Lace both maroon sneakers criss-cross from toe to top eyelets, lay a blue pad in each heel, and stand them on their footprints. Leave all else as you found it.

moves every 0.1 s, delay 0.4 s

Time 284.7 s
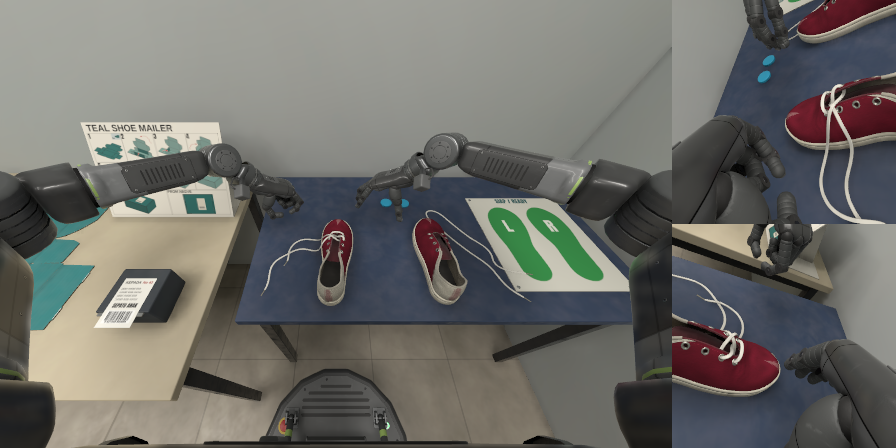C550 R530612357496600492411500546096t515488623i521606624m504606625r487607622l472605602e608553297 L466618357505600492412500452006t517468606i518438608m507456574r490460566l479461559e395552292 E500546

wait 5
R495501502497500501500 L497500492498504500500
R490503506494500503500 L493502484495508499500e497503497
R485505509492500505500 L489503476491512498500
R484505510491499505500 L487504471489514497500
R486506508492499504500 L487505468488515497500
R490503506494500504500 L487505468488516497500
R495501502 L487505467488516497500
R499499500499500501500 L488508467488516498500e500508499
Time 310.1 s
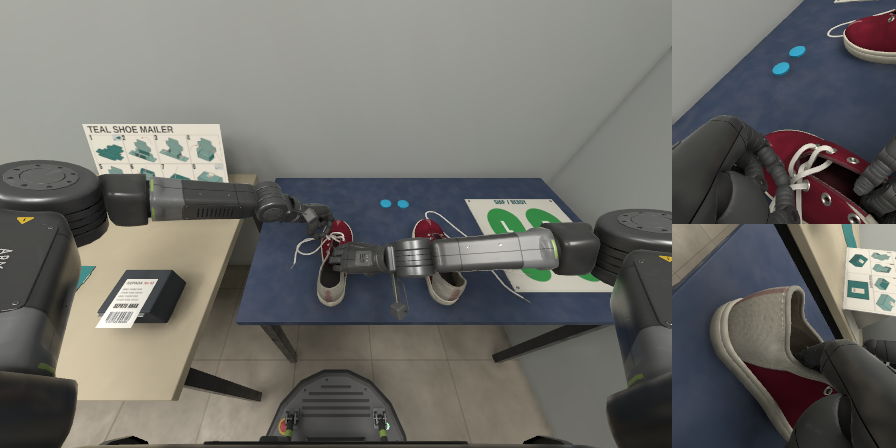C549 R515639328504591542401500511096t515488623i520605624m504607625r487607622l472605602e609567295 L494633351522597487443502418000t518461607i519449608m507457568r490459560l478460554e408554301 E500546

hold
L500499499
hold
hold
Rm500501500 Li501503498
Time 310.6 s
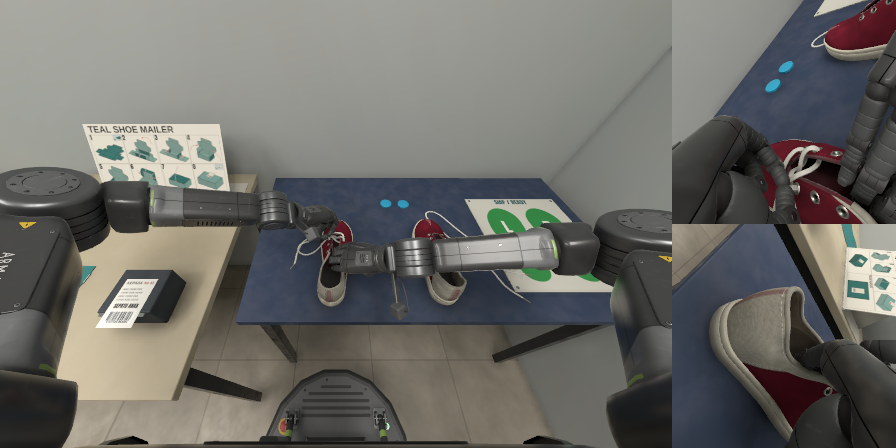C549 R515639328504591542401500511096t515488623i521606624m504606625r487607622l472605602e609567295 L495633351517598502433513427000t518461607i519449608m507457568r490459560l478460554e406557300 E500546

Lt500499499i500500499m500500502r500500502l501500501
Lt500503499i500495499r500501503l501501503
Lt500506500i499491500r500502504l500501504
Li499491500m499500502l500501504
Lt500504501m499500505r500500502l500500502
L500499499r500500502
Lm500500502r500499501
L500498499m500500501r500500501
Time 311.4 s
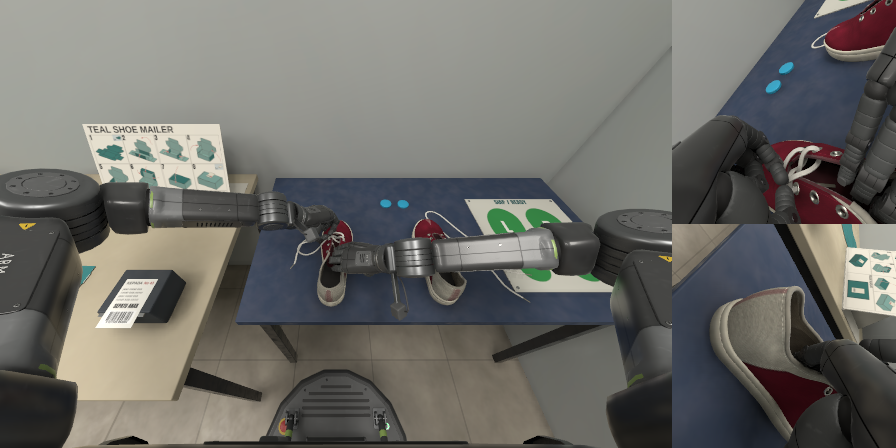C549 R515639328504591542401500511096t515488623i521606624m504606625r487607622l472605602e609567295 L495633351518598502433513427000t518464606i519444607m507457569r490460563l479461557e406557300 E500546

L497492500
Rl500499501 L493485502500501501500e499481500
L486478504499504502500
L479475507499508503500e499463497
L474474510498510504500e490480492
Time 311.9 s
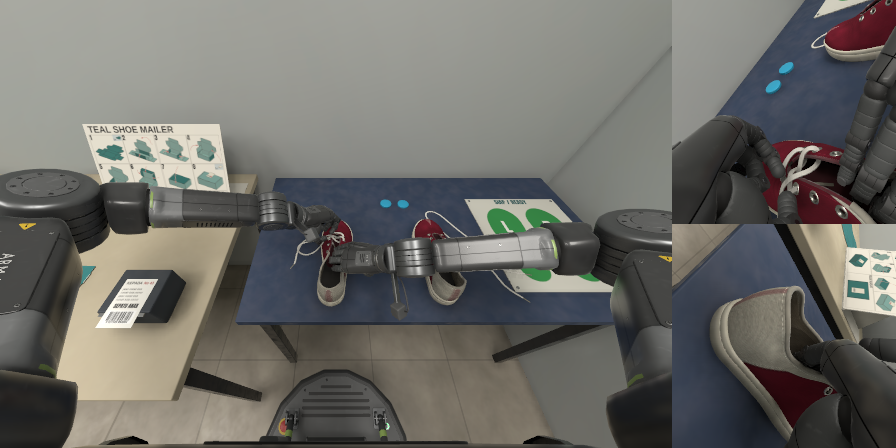C549 R515639328504591542401500511096t515488623i521606624m504607625r487607622l472605602e609567295 L495633351518598502433513427005t518467607i518438608m506457574r490460566l478461559e406557300 E500546

L473477510498512505500e486498491
L473478508497513505500
L472477508497514505500
Rm500499501 L474479507498513504500
L479483506498511503500
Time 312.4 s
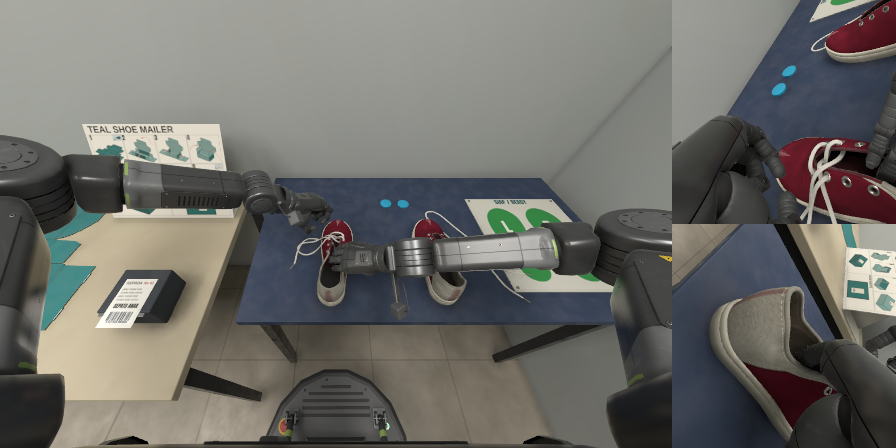C549 R515638328504591542401500511096t515488623i521606624m504607625r487607622l472604602e609567295 L487623354514599499427509432005t518468607i518438608m506457574r490460566l478461559e404545298 E500546

L487489503499507502500
L494494501
L498498500500501501500
Rl500501500
Rm500500499 L501499499
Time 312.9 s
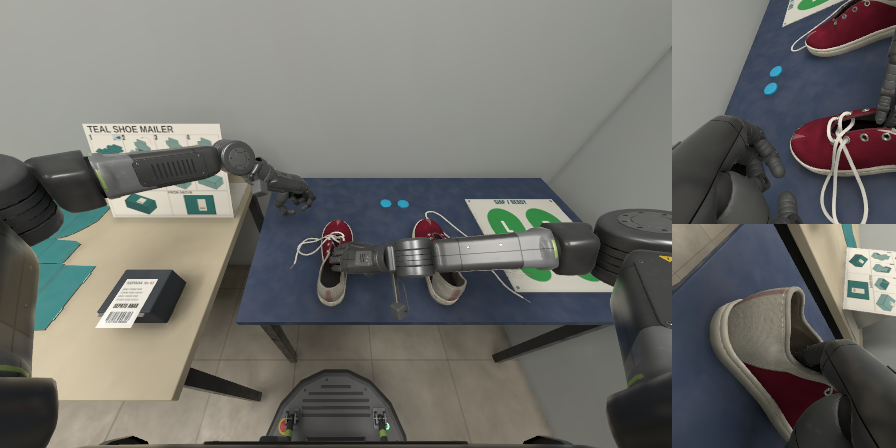C549 R515638328504591542401500511096t515488623i521606624m504606626r487607622l472604602e609567295 L474613357506600493414501449005t518468607i518438608m506457574r490460566l478461559e399548295 E500546

hold
hold
hold
hold
hold
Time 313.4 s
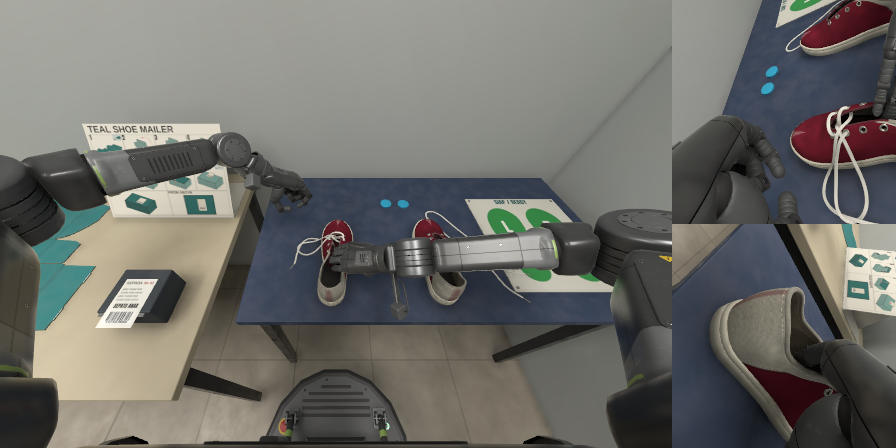C549 R515638328504591542401500511096t515488623i521606624m504606625r487607622l472604602e609567295 L473612358504600492412500452005t518468607i518438608m506457574r490460566l478461559e399548295 E500546

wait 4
Rl500502499
hold
Rm500500501
R500498499l500499500
R500494497l500499501
R500489495
R499486493
R499484493
R499482492m500500499
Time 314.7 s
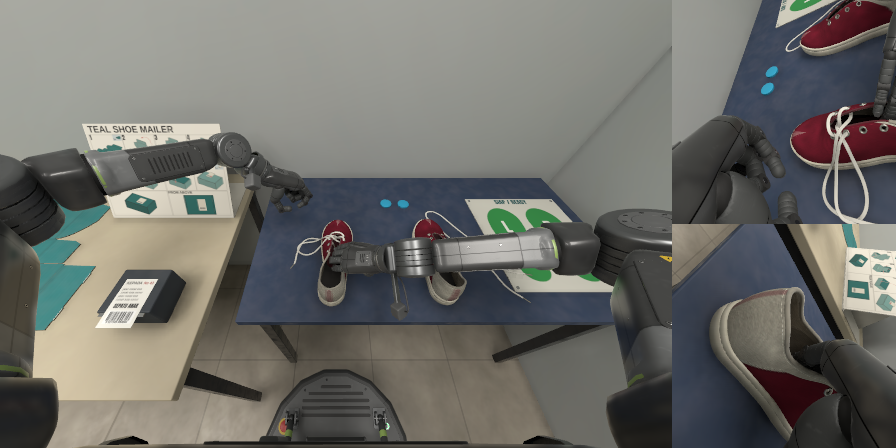C549 R515638327505591542401500511096t515488623i521606624m504606626r487607622l472604602e609567295 L473612358504600492412500452005t518468607i518438608m506457574r490460566l478461559e399548295 E500546

R499477493
R499467497498501501500
R501461505495503502500
R505470522490507503500e499468502
R508483538486510504500
